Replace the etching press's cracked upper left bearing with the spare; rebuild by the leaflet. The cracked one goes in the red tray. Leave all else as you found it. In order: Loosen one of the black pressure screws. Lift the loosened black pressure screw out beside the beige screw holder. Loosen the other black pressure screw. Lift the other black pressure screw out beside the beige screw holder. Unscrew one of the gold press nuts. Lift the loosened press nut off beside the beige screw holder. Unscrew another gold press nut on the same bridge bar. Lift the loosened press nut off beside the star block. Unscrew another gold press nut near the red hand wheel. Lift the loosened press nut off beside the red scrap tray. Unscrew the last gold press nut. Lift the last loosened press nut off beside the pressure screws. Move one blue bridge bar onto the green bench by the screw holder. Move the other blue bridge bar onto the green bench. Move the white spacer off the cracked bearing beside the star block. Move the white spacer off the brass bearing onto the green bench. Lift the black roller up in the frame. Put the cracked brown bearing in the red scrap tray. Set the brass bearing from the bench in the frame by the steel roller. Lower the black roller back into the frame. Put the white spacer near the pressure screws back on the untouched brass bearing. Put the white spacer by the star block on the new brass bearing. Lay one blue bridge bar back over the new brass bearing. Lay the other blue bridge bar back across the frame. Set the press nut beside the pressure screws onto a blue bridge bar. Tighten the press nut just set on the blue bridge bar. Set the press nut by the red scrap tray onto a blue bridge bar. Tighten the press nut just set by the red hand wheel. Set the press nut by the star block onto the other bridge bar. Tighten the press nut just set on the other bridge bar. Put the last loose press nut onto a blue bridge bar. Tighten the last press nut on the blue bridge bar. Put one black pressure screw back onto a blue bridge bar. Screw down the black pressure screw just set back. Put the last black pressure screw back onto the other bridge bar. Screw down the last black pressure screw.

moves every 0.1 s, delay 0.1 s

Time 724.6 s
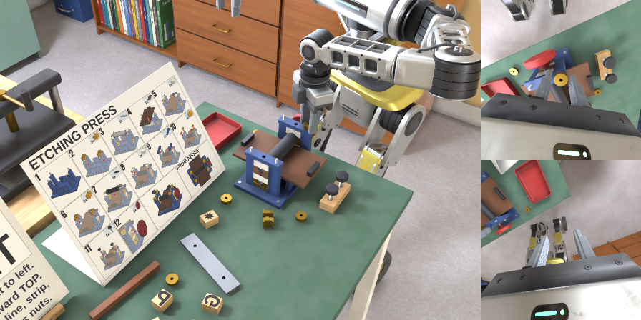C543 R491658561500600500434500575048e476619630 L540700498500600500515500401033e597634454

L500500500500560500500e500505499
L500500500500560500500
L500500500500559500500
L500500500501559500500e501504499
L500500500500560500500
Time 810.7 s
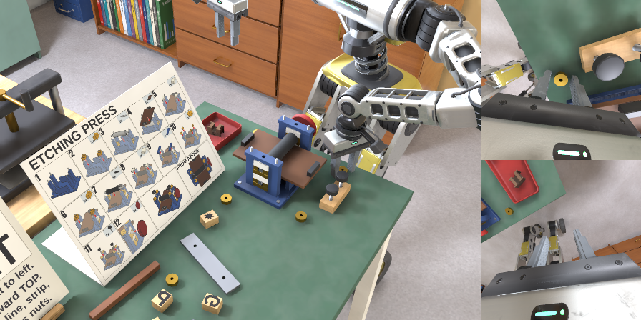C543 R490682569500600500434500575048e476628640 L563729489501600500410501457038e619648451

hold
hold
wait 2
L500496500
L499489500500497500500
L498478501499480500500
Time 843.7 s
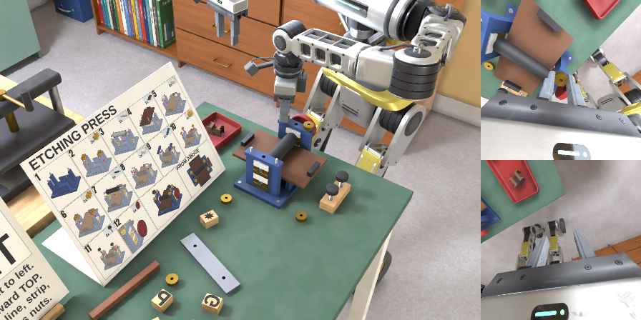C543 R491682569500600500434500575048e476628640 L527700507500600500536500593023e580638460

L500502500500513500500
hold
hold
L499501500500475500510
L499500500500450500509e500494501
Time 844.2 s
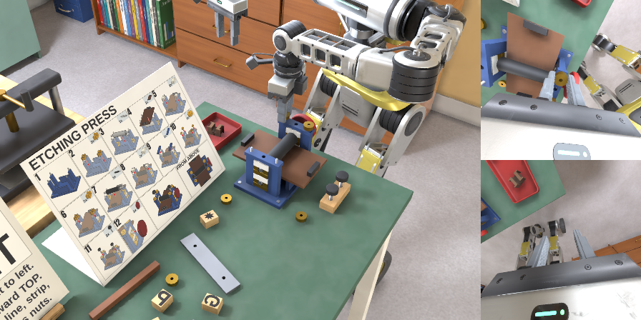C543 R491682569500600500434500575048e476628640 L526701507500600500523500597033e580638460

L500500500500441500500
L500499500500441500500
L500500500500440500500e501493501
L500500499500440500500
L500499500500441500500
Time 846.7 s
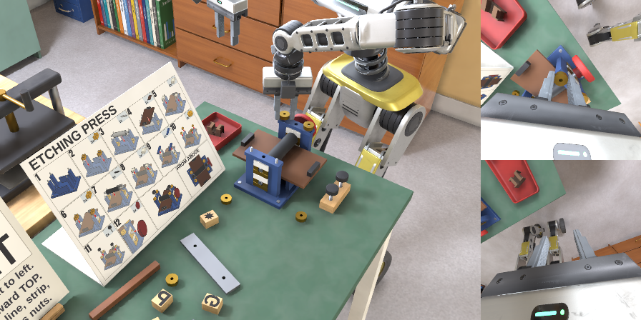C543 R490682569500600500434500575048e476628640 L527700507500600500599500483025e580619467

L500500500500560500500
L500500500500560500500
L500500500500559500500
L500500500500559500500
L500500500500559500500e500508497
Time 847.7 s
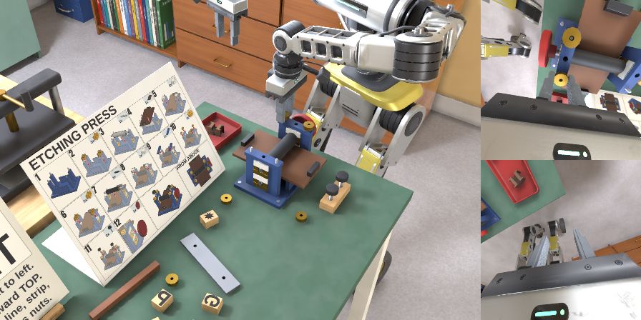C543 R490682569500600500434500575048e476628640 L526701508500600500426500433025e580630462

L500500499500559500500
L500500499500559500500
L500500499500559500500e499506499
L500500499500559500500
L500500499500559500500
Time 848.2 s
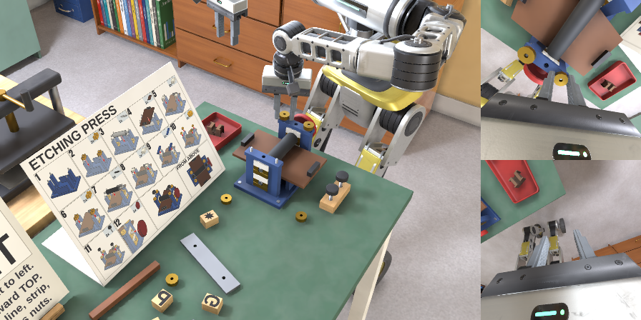C543 R490682569500600500434500575048e476628640 L527701508500600500407500536025e580634461

L500500499500559500500e500504499
L499500499500560500500
L499500499500560500500
L499500499500559500500
L499500499500559500500
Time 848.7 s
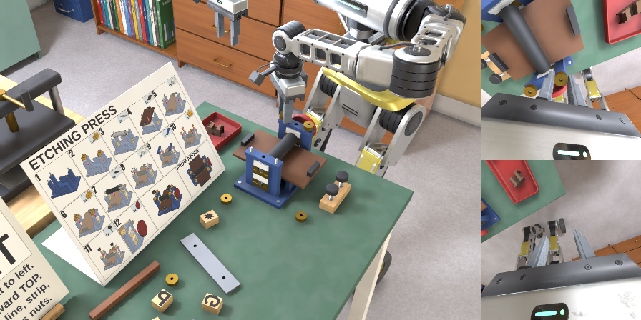C543 R491682569500600500434500575048e476628640 L527701507500600500492500600025e580637460

L499500499500555500500e500502500
L499500500500535500500
hold
hold
hold
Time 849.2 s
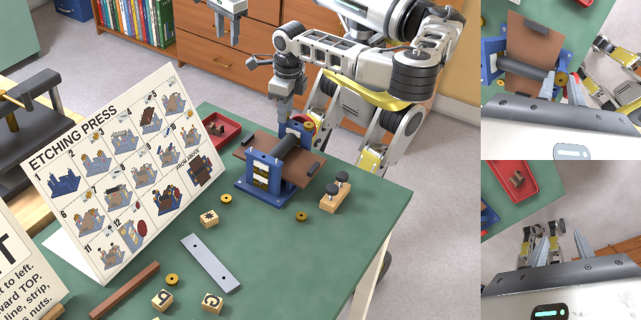C543 R491682569500600500434500575048e476628640 L527701507500600500544500590025e580638460

L499500500500475500510
L499500500500450500508
L500500500500441500500
L500500500500440500500e501491501
L500500500500440500500
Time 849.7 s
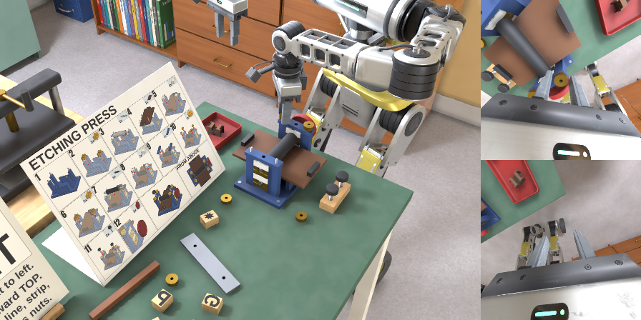C543 R490682569500600500434500575048e476628640 L526701507500600500465500594033e580636460

L500500500500441500500
L501500501500441500500
L501500500500440500500
L500500500500440500500e501493501
L499500500500441500500
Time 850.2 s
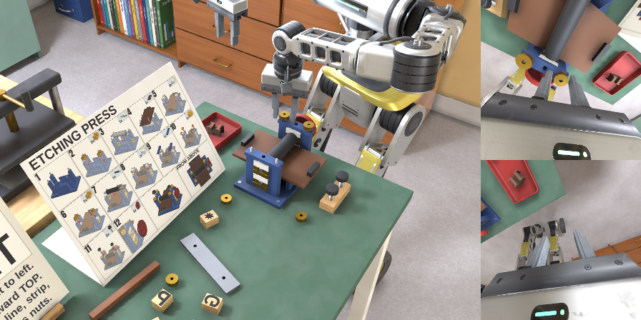C543 R490682569500600500434500575048e476628640 L526701507500600500400500498033e580633461

L500500500500441500500
L500500500500440500500e501491502
L500499500500440501500
L500500500500441500500
L500500500500441500500e500491503
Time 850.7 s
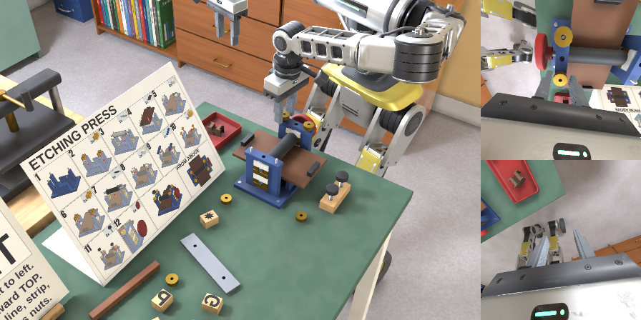C543 R490682569500600500434500575048e476628640 L526701507500600500458500409033e580629462

L500500500500440500500
L500499501500440500500
L500500500500441500500e499489505
L500500500500441500500
L500500500500440500500
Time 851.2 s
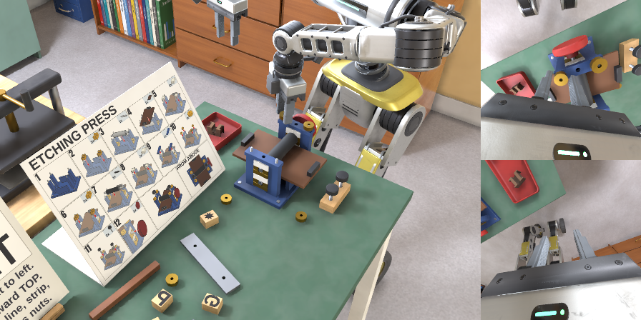C543 R490682569500600500434500575048e476628640 L526701507500600500554500416033e580623464

L500500500500440500500
L500500500500440500500
L500500500500441500500e499486508
L500500500500449500467
L500500500500490500500
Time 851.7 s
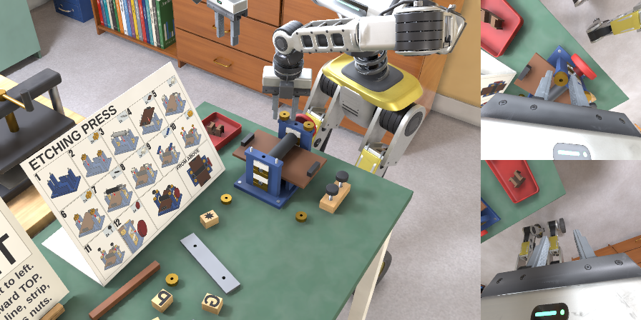C543 R491682569500600500434500575048e476628640 L527701507500600499600500510023e580617468

L499500500500534500500
L500500500500556500500
L500500500500560500500
L500500500500560500500
L500500500500559500500e500509496
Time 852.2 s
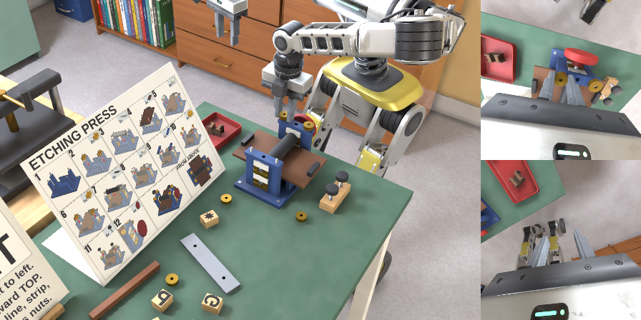C543 R490682569500600500434500575048e476628640 L526701507500600500568500427023e580623464

L500500500500559500500
L500500500500560500500
L500500500500560500500
L500500500500559500500e500508497
L500500500500559500500
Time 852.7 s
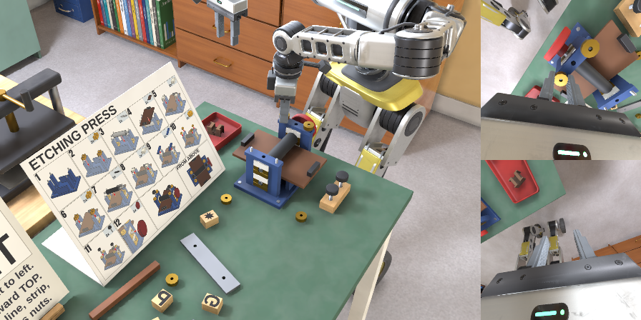C543 R490682569500600500434500575048e476628640 L526701507500600500464500407023e580628462

L500500500500560500500
L500500499500560500500e500507498
L500500499500560500500
L500500499500559500500
L500500499500559500500e500505499
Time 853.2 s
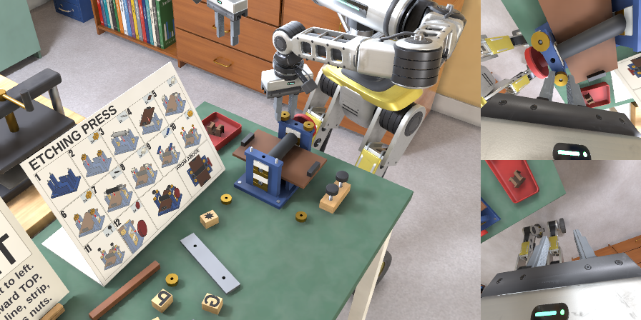C543 R490682569500600500434500575048e476628640 L527701508500600500400500491023e580633461

L500500499500560500500
L500500499500560500500
L500500499500559500500
L499500499500559500500e500503499
L499500499500560500500
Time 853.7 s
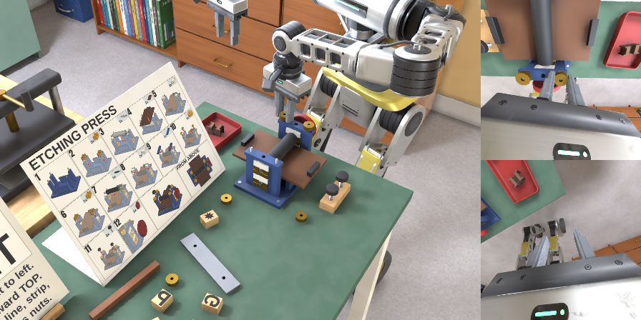C543 R490682569500600500434500575048e476628640 L527701507501600500449500586023e580636460

L499500499500560500500
L499500499500559500500
L499500499500555501500
L499500500500535501500e500500500
L499500500500513500500
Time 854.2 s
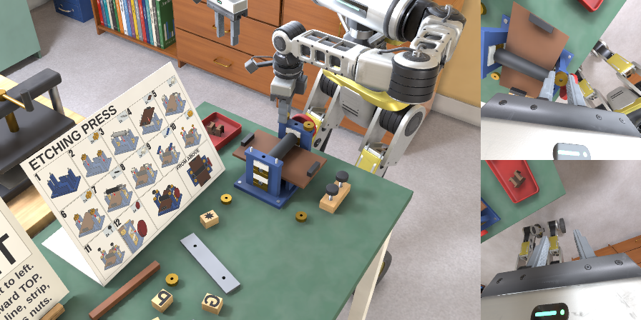C543 R490682569500600500434500575048e476628640 L527701507500600500541500591023e580638460

hold
hold
L499500500500475500510
L499500500500450500500
L500500500500440500500
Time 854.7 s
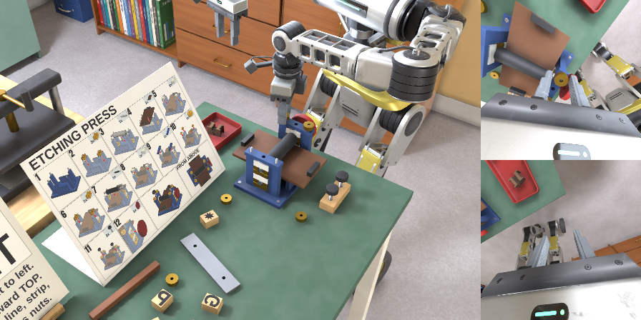C543 R490682569500600500434500575048e476628640 L526701507500600500497500600033e580638460

L501500500500440500500e501493501
L501500500500441500500
L500500500500441500500
L500500501500440500500
L500500500500440500500e500492502
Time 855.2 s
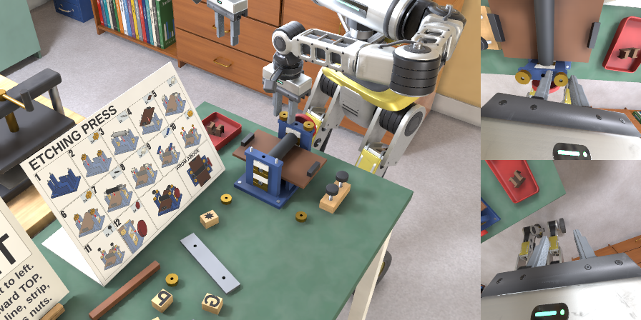C543 R490682569500600500434500575048e476628640 L526701507500600500414500551033e580635460

L500500500500441500500
L500500500500441500500
L500500500500440500500
L500500500500440500500e501490502
L500500500500440500500
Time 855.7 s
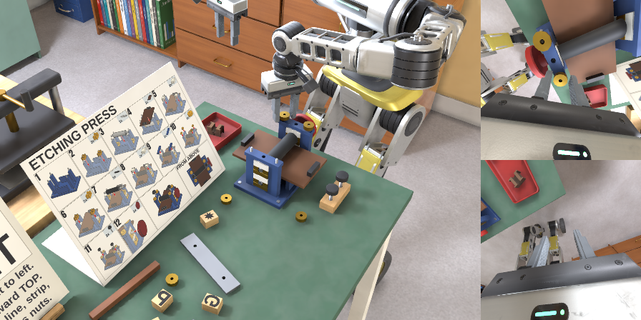C543 R490682569500600500434500575048e476628640 L526701507500600500417500445033e580631461

L500500500500441500500
L500500500500441500500
L500500500500440500500e500490504
L500500501500440500500
L500499500500441500500
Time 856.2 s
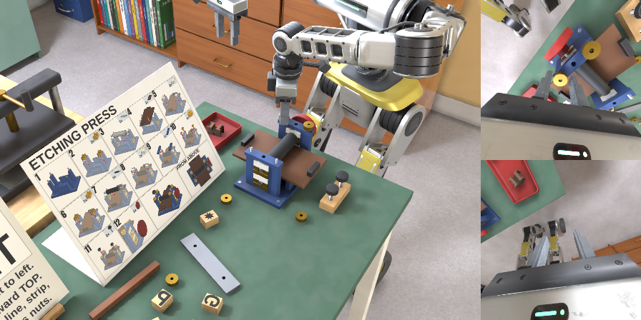C543 R490683569500600500434500575048e476628640 L526701507500600500513500401033e580626463

L500499500500441500500
L500500500500440500500e498488506
L500500500500440500500
L500500500500449500467
L500500500500490500500
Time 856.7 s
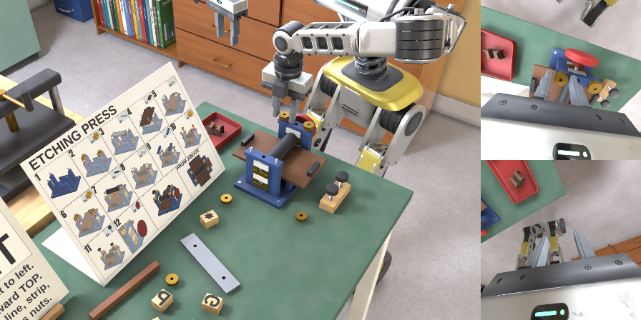C543 R490682569500600500434500575048e476628640 L526701507499600500593501464025e580621465

L500500500500534500500
L500500500500556500500
L500500500500560500500e500509496
L500500500500560500500
L500500500500560500500
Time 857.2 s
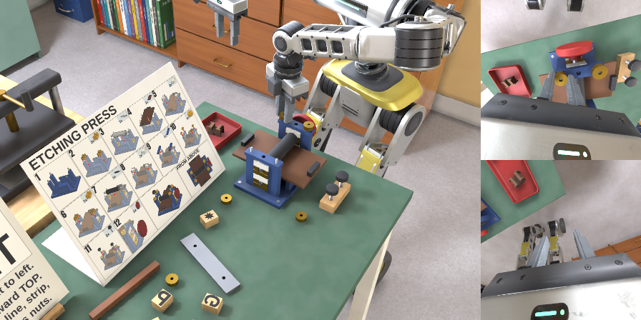C543 R490682569500600500434500575048e476628640 L526701507500600500530500405023e580625463

L500500500500559500500
L500500500500559500500e501507497
L500500500500560500500
L500500499500560500500
L500500499500559500500
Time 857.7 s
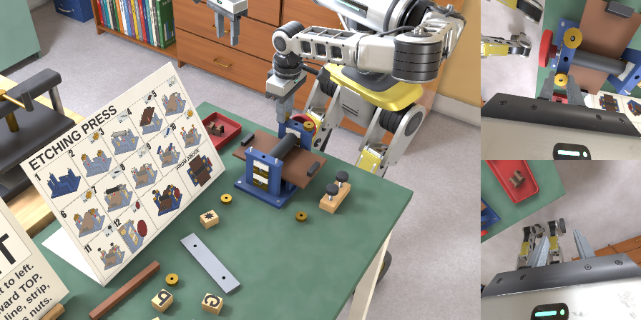C543 R490682569500600500434500575048e476628640 L526701508500600500420500440023e580630462

L500500499500559500500e501505498
L500500499500560500500
L500500499500560500500
L500500499500559500500
L500500499500559500500e501504498
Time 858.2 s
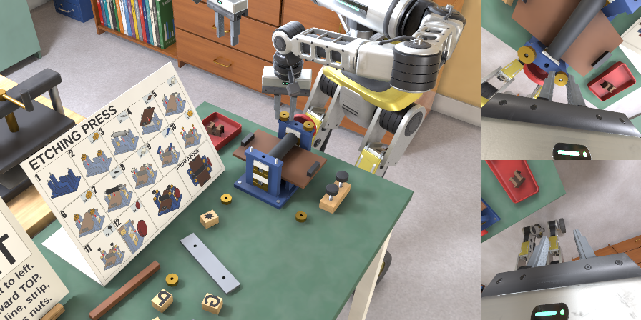C543 R490682569500600500434500575048e476628640 L527701508500600500406500535023e580635461

L500500499500560500500
L500500499500560500500
L500500500500561500500
L500500500500562500500e500504499
L500500500500562500500
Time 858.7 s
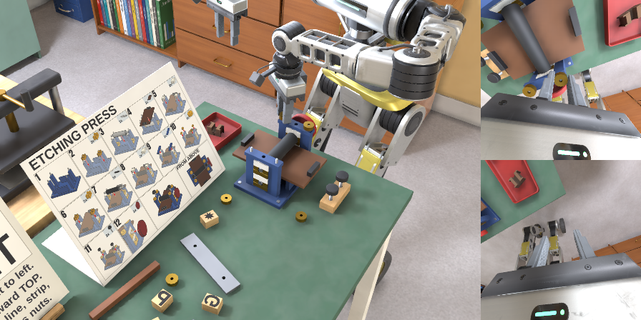C543 R490682569500600500434500575048e476628640 L526701507500600500489500599026e580637460

L500500500500558500500
L500500499500536500500
L500500499500513500500
hold
hold
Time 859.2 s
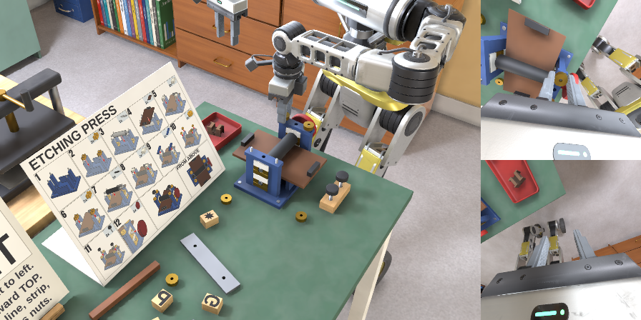C543 R490682569500600500434500575048e476628640 L526701507500600500542500591024e580639460

L500500499499502500514
hold
L500500499500501500500
hold
L500500501
L500496501
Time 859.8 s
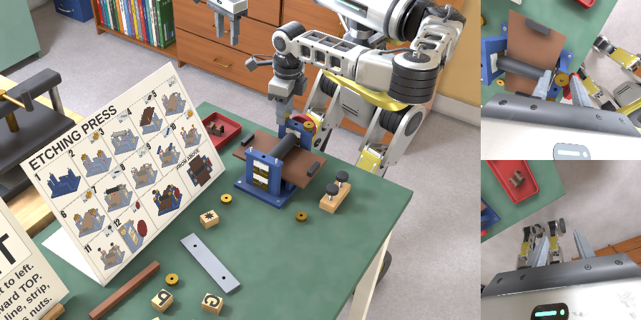C543 R490682569500600500434500575048e476628640 L526701507500600500543500590038e580639460

L500491501
L500487500
L500485499500496500500
L497485496500476500500e502487502
L494486492500453500500e502484503
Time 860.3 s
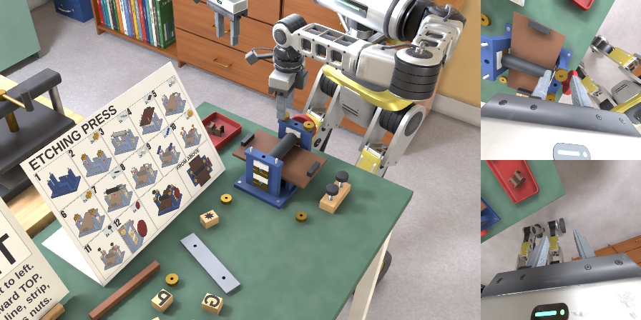C543 R490682569500600500434500575048e476628640 L526695507500600500536500593038e581635460

L488488486500443500500
L483490479500442500500
L479492473500441500500
L476494469500441500500
L473498466500442500500e492495506
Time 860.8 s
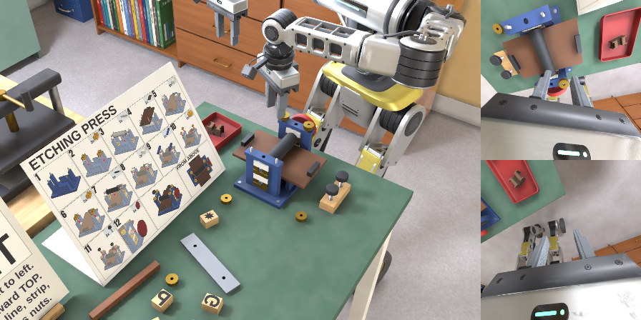C543 R490682569500600500434500575048e476628640 L518689496500600500436500577038e580631461

L471502464500442500500e489497507
L471508463500441500500e486503507
L471514464500441500500e483508508
L472522465499442500500e479512510
L474529468499442500500
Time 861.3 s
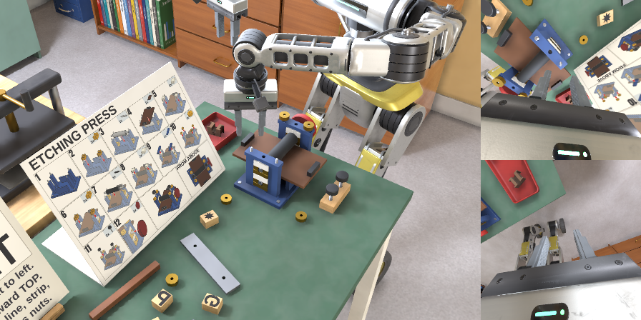C543 R490682569500600500434500575048e476628640 L502693477501600501403501477038e571633466

L478538473499442501500
L481545477499443501500
L487547484499450501500
L492544491499459500500
L496535496500471500500
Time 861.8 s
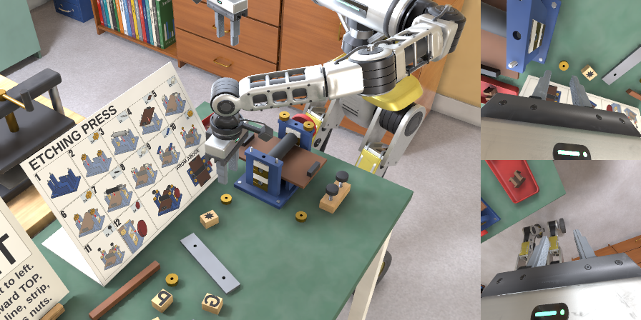C543 R490682569500600500434500575048e476628640 L492715465500600500468500405038e562647472

L499525499500481501500
L500513500499490501500
L500504500
hold
hold
